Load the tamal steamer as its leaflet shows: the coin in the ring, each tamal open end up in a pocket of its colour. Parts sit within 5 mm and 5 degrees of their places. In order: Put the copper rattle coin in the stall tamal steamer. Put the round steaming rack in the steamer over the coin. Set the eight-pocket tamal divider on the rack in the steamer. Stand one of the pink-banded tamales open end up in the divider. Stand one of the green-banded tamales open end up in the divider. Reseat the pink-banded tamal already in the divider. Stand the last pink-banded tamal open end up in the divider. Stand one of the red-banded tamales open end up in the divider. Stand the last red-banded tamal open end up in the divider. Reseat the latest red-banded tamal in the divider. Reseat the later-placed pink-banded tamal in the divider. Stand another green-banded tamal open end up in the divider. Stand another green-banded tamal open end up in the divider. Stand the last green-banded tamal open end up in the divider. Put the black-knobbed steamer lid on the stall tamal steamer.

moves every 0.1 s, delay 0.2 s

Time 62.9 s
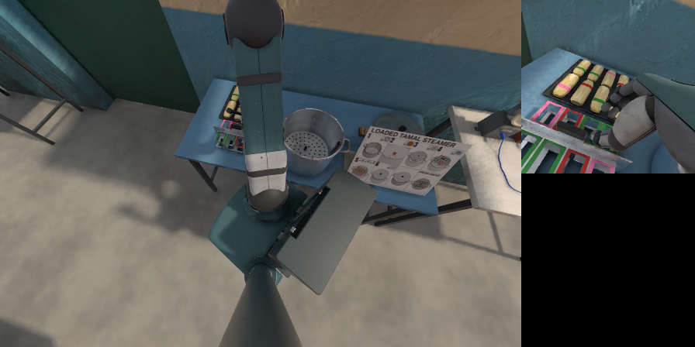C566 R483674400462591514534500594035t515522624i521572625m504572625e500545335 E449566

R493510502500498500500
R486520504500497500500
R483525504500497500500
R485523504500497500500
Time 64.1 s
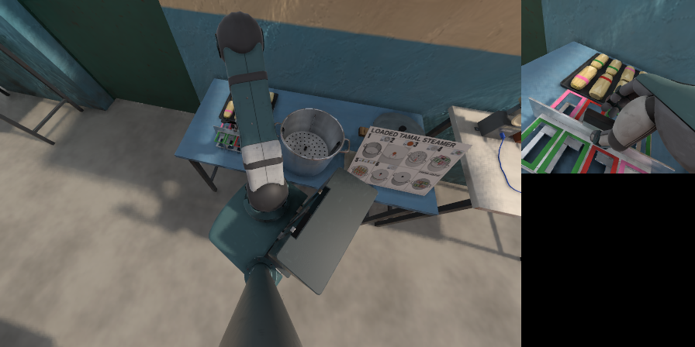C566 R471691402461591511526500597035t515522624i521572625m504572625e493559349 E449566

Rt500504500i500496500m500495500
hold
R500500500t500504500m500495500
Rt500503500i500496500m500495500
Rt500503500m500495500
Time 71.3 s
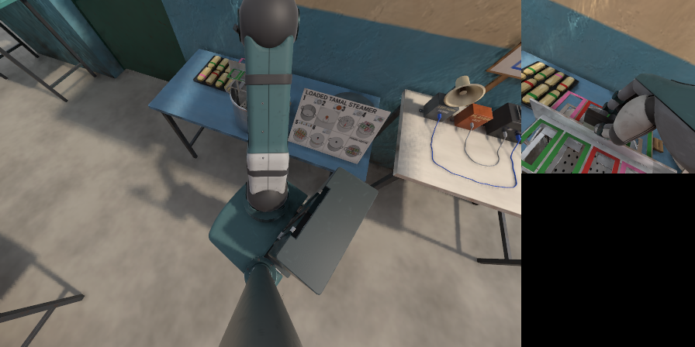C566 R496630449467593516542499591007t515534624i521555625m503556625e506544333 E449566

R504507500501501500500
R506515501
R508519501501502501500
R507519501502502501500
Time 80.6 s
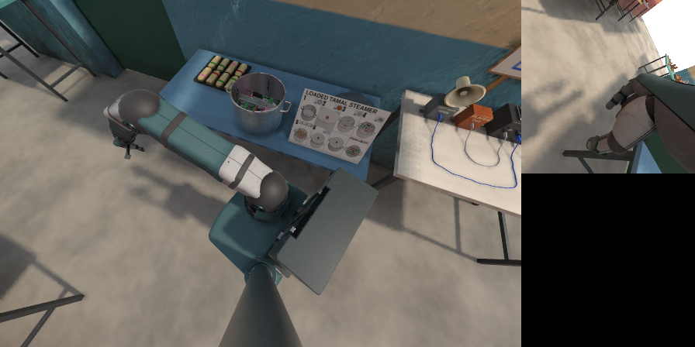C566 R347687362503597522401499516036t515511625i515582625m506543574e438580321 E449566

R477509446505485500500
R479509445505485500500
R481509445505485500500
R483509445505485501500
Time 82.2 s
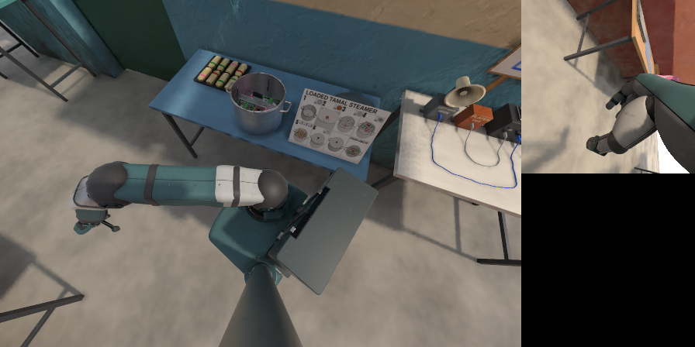C566 R325701280473588539418500442036t515511625i515582625m506543574e425592282 E449566

R500500499500500500500
B500500499
B500500489
B500500472
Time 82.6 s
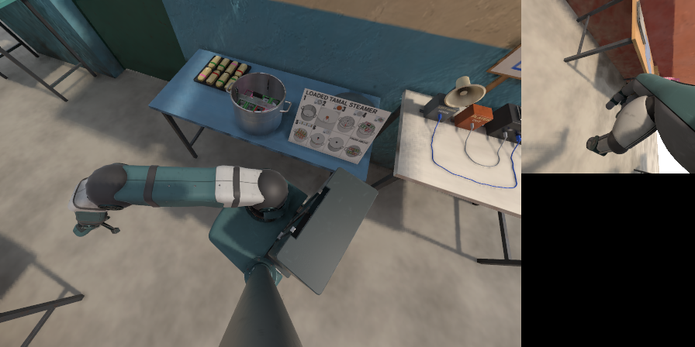C566 R325701277472588539419500441036t515511625i515582625m506543574e425593281 E449566

R500500502 B500500454
R500500503 B500500442
B500500439
B500500444
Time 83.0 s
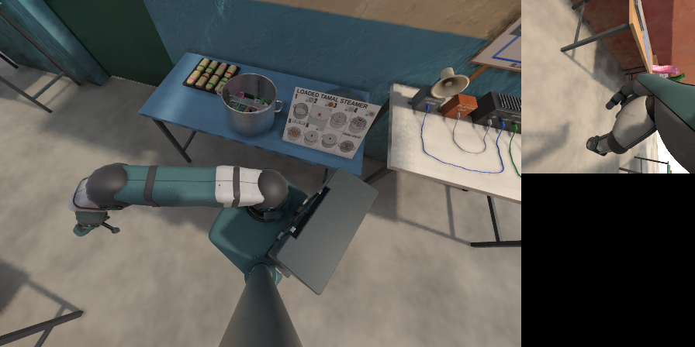C566 R325701278472588539419500441036t515511625i515582625m506543574e425593281 E449566

B500500458
B500500476
R500500499 B503500490
R500500498 B510500489
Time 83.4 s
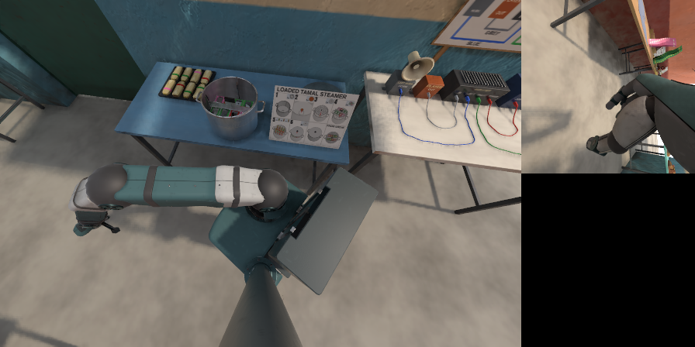C566 R325701278472588539419500441036t515511625i515582625m506543574e425593281 E449566

B520500478
R499501503 B530499464
B540498453
R500500502 B548497443
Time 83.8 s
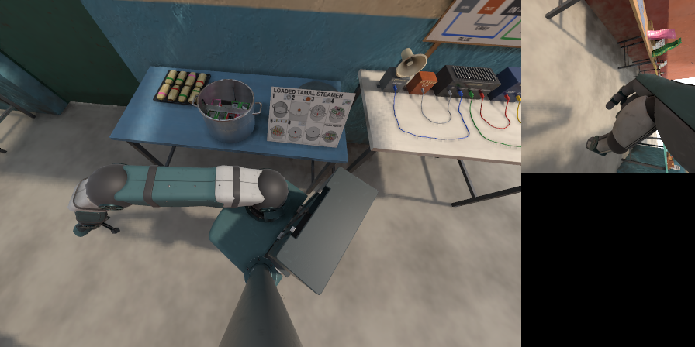C566 R324701278472588539419500441036t515511625i515582625m506543574e426593279 E449566

B555497436
B560496430
B565496425
R500500502 B568495420
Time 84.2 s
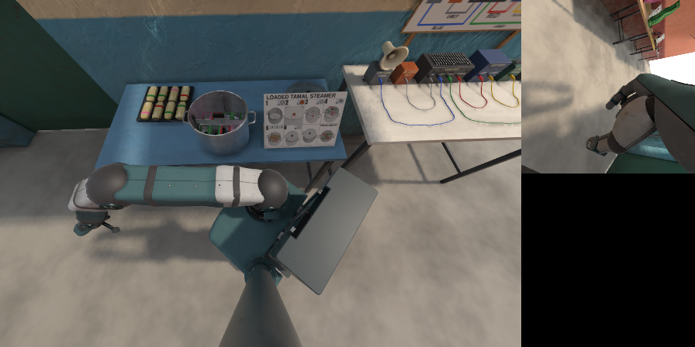C566 R325701278472588539419500441036t515511625i515582625m506543574e428593277 E449566

B569495419
B568495420
B566495424
B563495427
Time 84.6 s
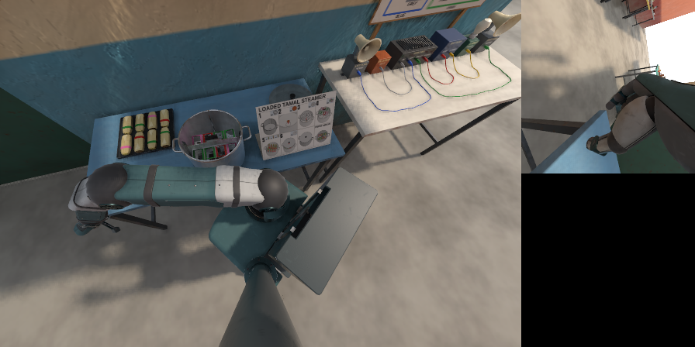C566 R325701278472588539419500442036t515511625i515582625m506543574e428593277 E449566

B557496434
R501498499 B551497442
B543497451
R501499499 B534498461
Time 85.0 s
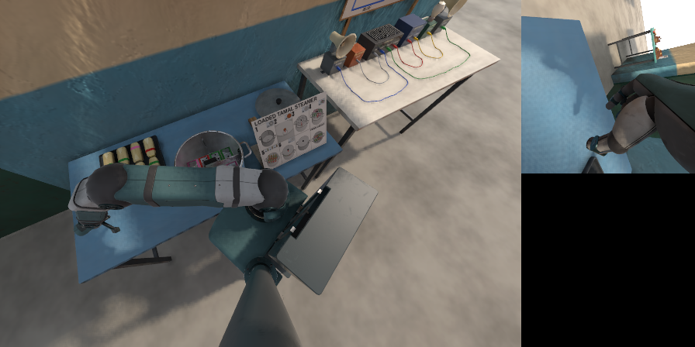C566 R325701278472588539419500442036t515511625i515582625m506543574e426593281 E449566

B525499472
R501499499 B515499485
R501499498
hold
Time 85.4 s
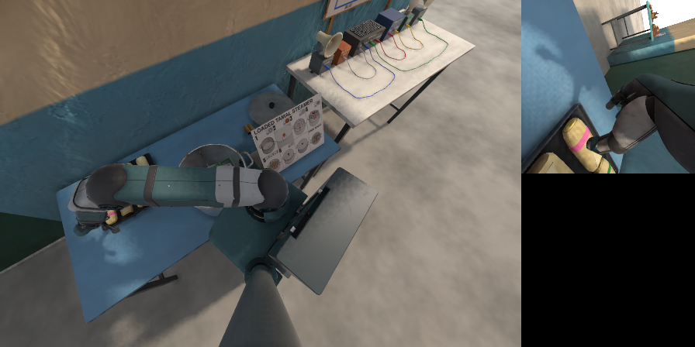C566 R325701278472588539419500441036t515511625i515582625m506543574e426593280 E449566

hold
hold
hold
hold
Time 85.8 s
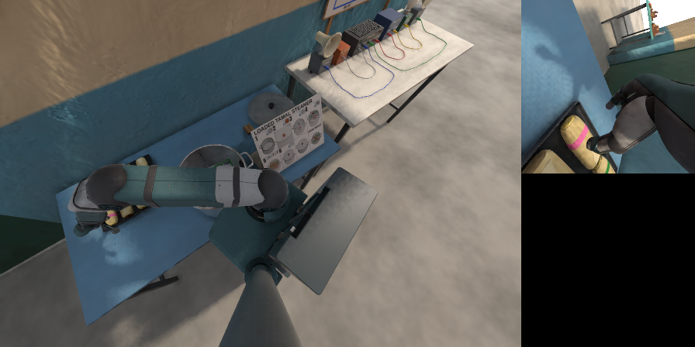C566 R324701278472588539419500441036t515511625i515582625m506543574e425593281 E449566

hold
hold
R497512504 B500500500
R495524507500501500500
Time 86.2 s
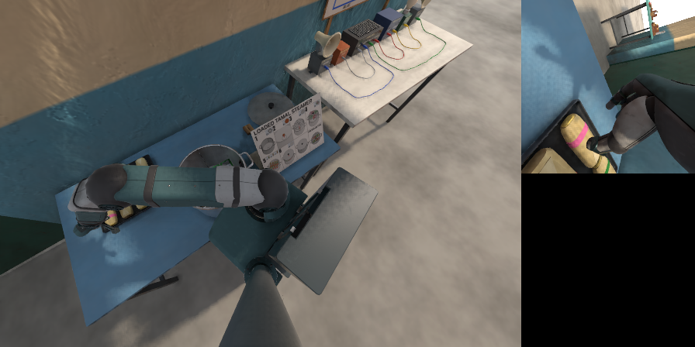C566 R325701278472588539419500441036t515511625i515582625m506543574e425593281 E449566

R494530509
R495527508500501500500
R496522507500501500500
R496519506
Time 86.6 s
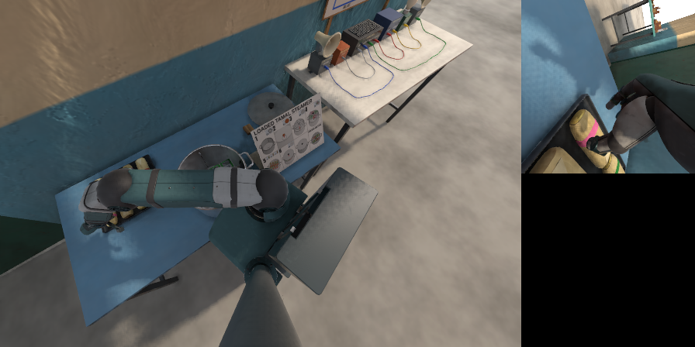C566 R323709280473588539418500442036t515511625i515582625m506543574e424600282 E449566

R496518506500501501500
R497516505
R499509503
R500503501500500500500
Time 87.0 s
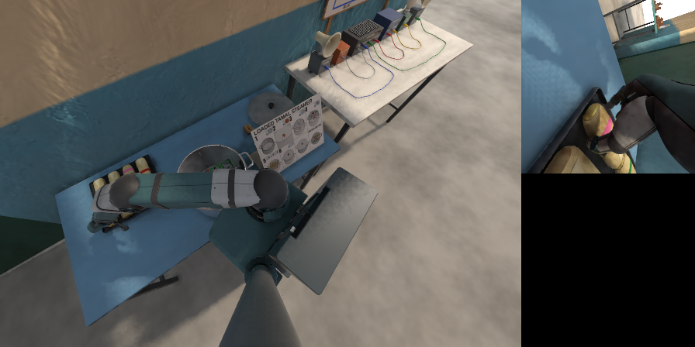C566 R321718283473588540417500444036t515511625i515582625m506543574e422610283 E449566

hold
hold
Rt500505500i500495500
hold
Rt500505500i500495500
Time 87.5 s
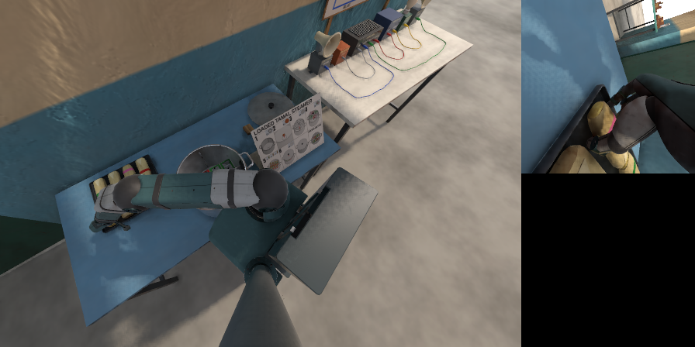C566 R321720283473588540417500444036t515512625i515582625m506543574e422613284 E449566

Rt500504500i500495500
Rt500504500i500495500
Rt500500499i500499500
Rt500504499i500496499m500500499
R500500500t500507499i501493499m500500497
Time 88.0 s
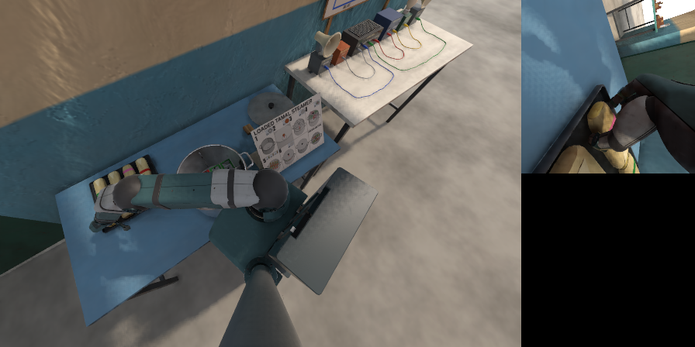C566 R321720283473588540417500444027t515517625i515576626m506543574e422613284 E449566

hold
Rt500508499i500493499m500500497
Ri500493499m500500497
Rm500500497
Ri501492499m500500497
R500497500
R498486502500501500500m500500497
R496474505
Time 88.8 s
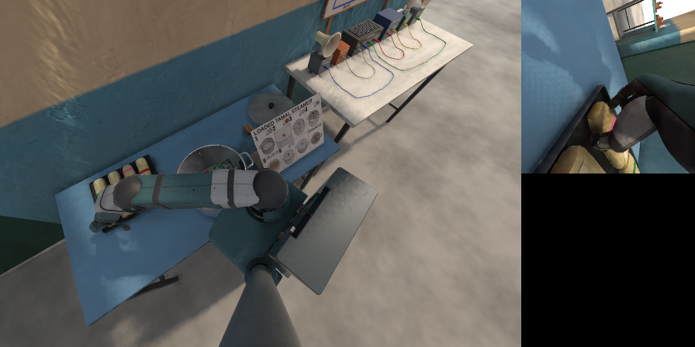C566 R321720283473588540417500444026t515518624i515575625m506543569e422613284 E449566

R493467510500502500500i501493499m500500497
R491466513500502500500
R489468516500503500500
R487470519500503500500m500501499
